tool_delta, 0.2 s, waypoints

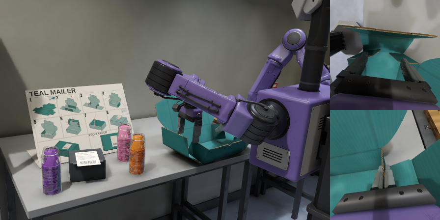R 286 489 1454, -45 70 56, 78 0 63, 6. L 118 443 1244, -3 100 4, -55 -5 83, 93. Base. Camera 1347, 1 26 96, 100 -5 0

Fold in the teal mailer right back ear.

R496500506500498499494 L497507510497500495501 B500500500
